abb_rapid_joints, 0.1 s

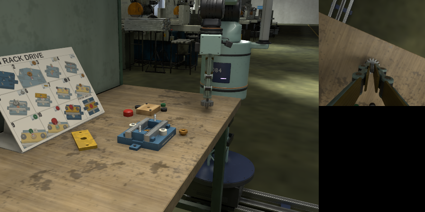R joints -7 43 124 0 13 -99, 653 73 85, 0 0 -100, 96 27 0, 11. Torso joints 235. Base. Camera 1848 387 401, -87 -39 -30, -41 91 1
MoveAbsJ [-6.6,42.7,123.8,0.3,13.4,-99.1], vmax, fine, tool0;
g_MoveTo 11.0;
Set_torso [235.3];
Set_base [0.0,0.0,0.0];

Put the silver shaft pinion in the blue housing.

MoveAbsJ [-5.4,41.9,118.9,0.2,19.1,-100.7], vmax, fine, tool0;
g_MoveTo 0.0;
Set_base [-0.1,0.0,0.0];
